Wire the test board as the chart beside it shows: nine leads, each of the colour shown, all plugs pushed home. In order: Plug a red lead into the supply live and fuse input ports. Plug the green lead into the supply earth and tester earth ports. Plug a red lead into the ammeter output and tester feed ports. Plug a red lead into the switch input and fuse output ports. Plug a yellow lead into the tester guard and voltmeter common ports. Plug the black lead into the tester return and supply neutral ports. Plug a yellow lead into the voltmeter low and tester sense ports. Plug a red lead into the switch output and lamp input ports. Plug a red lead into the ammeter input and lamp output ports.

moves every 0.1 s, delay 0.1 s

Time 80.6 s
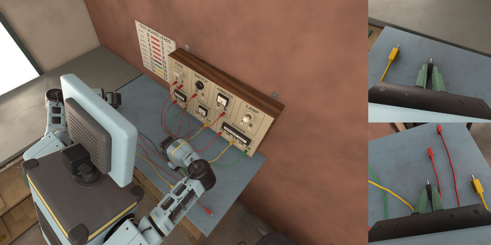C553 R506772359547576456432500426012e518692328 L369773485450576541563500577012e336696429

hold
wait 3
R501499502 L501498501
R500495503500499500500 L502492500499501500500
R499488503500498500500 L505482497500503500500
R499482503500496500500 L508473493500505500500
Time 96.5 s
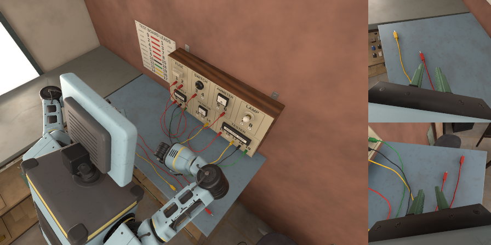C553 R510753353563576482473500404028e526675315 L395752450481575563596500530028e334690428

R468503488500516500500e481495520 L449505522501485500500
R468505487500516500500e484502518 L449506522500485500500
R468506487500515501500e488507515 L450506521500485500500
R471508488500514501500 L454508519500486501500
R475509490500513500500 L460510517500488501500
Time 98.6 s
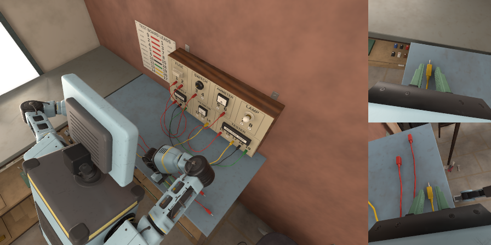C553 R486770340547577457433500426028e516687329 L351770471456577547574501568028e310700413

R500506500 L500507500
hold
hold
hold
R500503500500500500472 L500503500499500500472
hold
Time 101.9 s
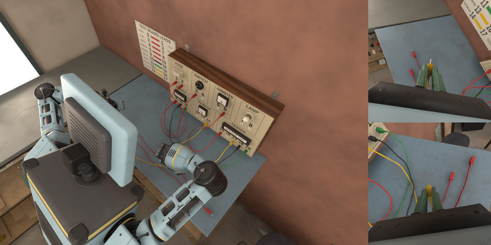C553 R514755358564576493489500401012e524671315 L409728441498579562598490515012e335683428

R520494512500488500500 L547514476500510497500
R519494512501488499500 L548513476500510497500
R519497512501489500500 L547515475499511498500
R518496515500488500500 L547514475500511498500e549502503
R517497516500488500500 L547514476500510498500e549502500
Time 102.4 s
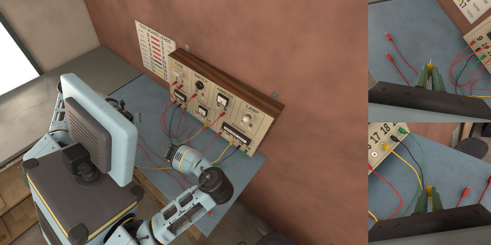C553 R524752364564576506508500400012e528668308 L432735429512578561599487498012e362682434

R515499517500489499500 L548513475500510498500e547503498
R515499518500489499500 L547513475500511497500e545505494
R514500518500488500500 L547514475500511497500e543506492
R514501518500488500500e508508491 L547515475500511498500e541509491
R515500518501488500500e510514490 L547514475500510498500e541511488
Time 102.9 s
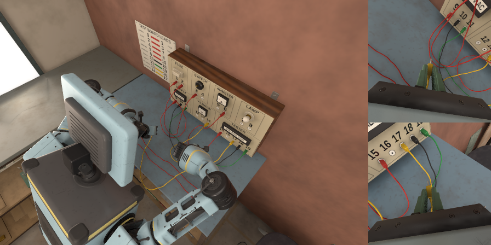C553 R533751374561576521532500405012e530669305 L461743414528578557596483477012e388684432

R516500518501489500500e508511491 L547514476500510498500e536510488
R515499518500489500500 L546512482500511498500e531509487
R514499518500488500500 L544510490500511497500e524508489
R514501518500488500500 L542508503500511497500e515507493
R514500518500488500500 L540505515500511498500e506506497
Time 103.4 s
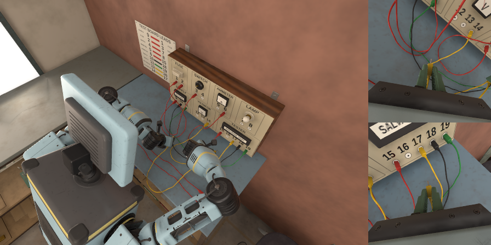C553 R541751384555576534552500415012e534674301 L486750403541576550589479459012e407689425

R514499518501489500500 L539501527500510498500e500504500
R513500517501489500500 L537500536500510498500e499504501
R513501515500491499500 L535500539500510498500e499505501
R512499515500493499500 L534498538501510497500e502505499
R511499514500494500500 L530498534501508497500e505505497
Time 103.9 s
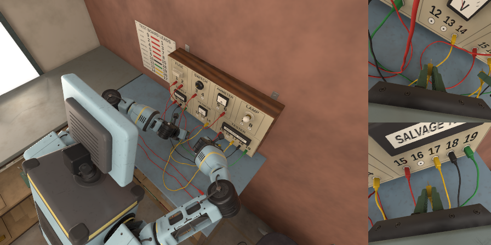C553 R548751393548576544567500426012e535676301 L506752415551575542580477444012e410692424

R510501512500496501500 L525499530500506498500e507506496
R509500510500497500500 L520499523500505499500e507505496
R507499508 L514499518e506503496
R505500506500499500500 L508500512500502500500
R504499504 L505499507
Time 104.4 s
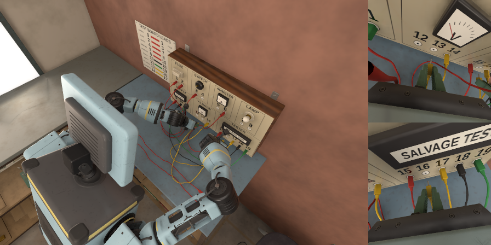C553 R554751400544576548573500432012e534678303 L520752430558573535571475435012e414695422

R501501502500499500500 L502500503
hold
R500500500
hold
L500500501
R502499501 L502499502500500499500
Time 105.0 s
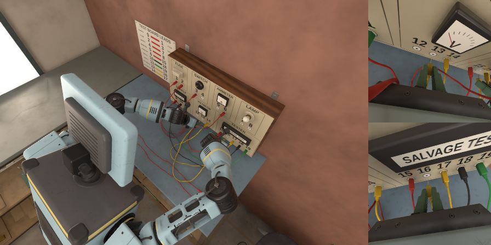C553 R555751401543576548574500433012e534678304 L522751432559573534570475434012e415695421

R503499503501499500500 L504499502
R503500505 L504499503
R503500504 L504498503500500499500
R503499504 L504498503
R504499504500500499500 L504500504
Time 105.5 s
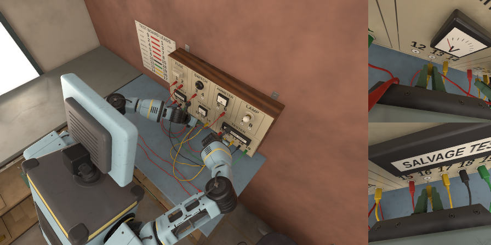C553 R556751403543576549575501434012e533679305 L524751434559573534570474434012e415695421

R504500504 L504500504
R504500504 L503500504
R503500504 L503499504
R504500505 L504500505
R505500506 L505500506
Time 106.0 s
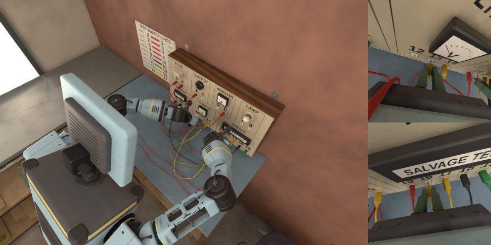C553 R558751405544575549575500434012e533680306 L526751435560573534570473434012e417696420

R505501506 L506500507
R505501506 L505500506
R506501507 L507500507
R507501508 L508500509
R508501510 L509500510
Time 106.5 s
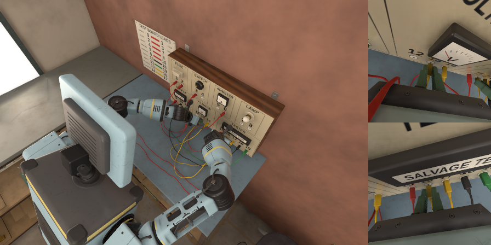C553 R559751406543576548575500434012e532681308 L527751436559573534570474434012e418697418

R509501510 L508500509
R508501510 L509500510
R509501510
hold
R509501510502499499500 L509500510
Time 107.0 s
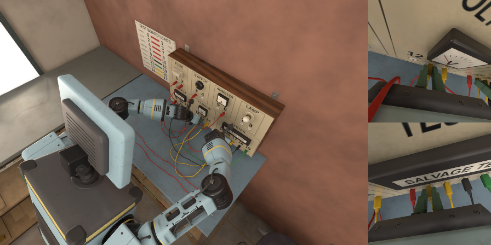C553 R560751407543576548574500433012e531682310 L527751437559574533570474434012e420698417

hold
R508501509
R505501506 L505500506
R501501502502499499513 L502500503501500498513
R501501501 L501500502
hold
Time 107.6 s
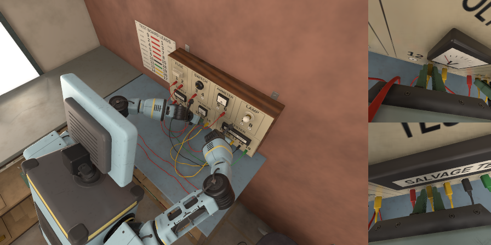C553 R560751407543576549575500434023e532681308 L528750438559573533570473434020e419697418

L500501499501500499500
R499498499
R497497497 L497498498e498494502
R495496494500501500500 L493496495500499500500
R491493489500502500500 L486492489500498501500
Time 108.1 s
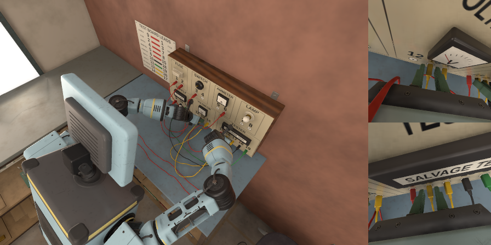C553 R559750406543575549575500434025e532681308 L527750437560572534570473434025e418696419

R486491484500503500503 L480490482500496501503
R483490480500506499500 L473490476500494501500
R481492478500509499500e499484492 L469493471500491502500e487485507
R481495478500512500500 L465496467501488502500e494486503
R482498478500515500500 L463498464501486503500e496488501
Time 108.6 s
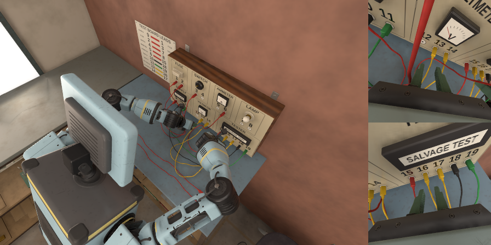C553 R552746397548575545569500427025e533674302 L515746427555573540576475441028e411690423

R483500477500516500500 L462501464500485503500e500492499
R483499478500516499500 L461501467500485503500e503492497
R483500478499517499500 L459503477501485504500
R482499477500517499500 L457503489501485504500
R482500477500517499500 L454504504500484504500
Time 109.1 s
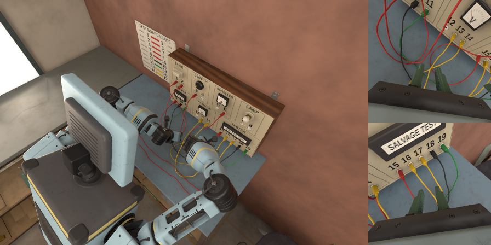C553 R542745384562574527541499409028e531670304 L491746409537575555592480465028e411686423

R482500478500516499500 L452505516500484504500e480499511
R481500478499516500500 L451506524500484504500e474497513
R481500477499517500500 L451506527501485503500e471500513
R482501477500517499500 L450506528501485503500e468502513
R483502477500517499500 L450506528501484504500e468504512
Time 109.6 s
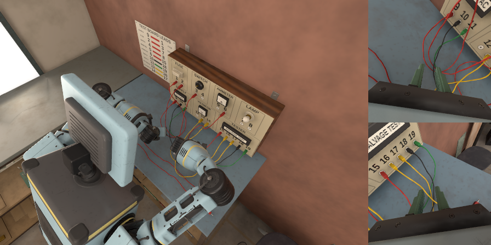C553 R532745371568573507511499401028e528668308 L465749419516576563599485492028e399685429

R484503476500516500500 L451506528501484504500e468502510
R487504475500516500500 L451505527500485503500e464502509
R490507473500517499500 L451505527500485503500e464503507
R491509473499517499500 L450505527501485504500e463503506
R493510473499517500500 L451505527501485503500e462503504
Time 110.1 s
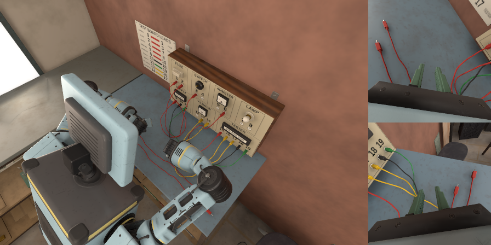C553 R525747358568572488483500402028e527670311 L441751433495576565598491518028e379687434

R493511472500517500500 L451505527501485503500e462504502
R493510472500517499500 L451505526501485503500e462504500
R493510472500516499500e503506498 L451505526501485503500e463504498
R494511474500516499500e504506497 L451505526501485503500e464504496
R494511477500516500500e504508497 L452505525501485503500e465505495
